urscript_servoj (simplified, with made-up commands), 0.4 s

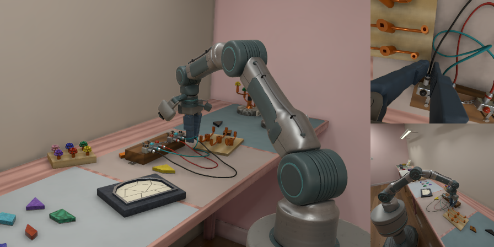R joints 34 49 65 -4 67 -28, 592 -401 47, -5 -5 -100, 7 100 -5, 9. Torso joints 101. Base. Camera -201 1020 604, 48 -83 -29, -86 -51 3
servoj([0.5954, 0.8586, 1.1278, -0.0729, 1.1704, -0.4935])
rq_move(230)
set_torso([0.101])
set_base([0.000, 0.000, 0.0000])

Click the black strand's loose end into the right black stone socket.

servoj([0.5820, 0.9015, 1.0454, -0.0712, 1.2030, -0.4832])
rq_move(254)
set_base([0.000, 0.000, -0.0004])
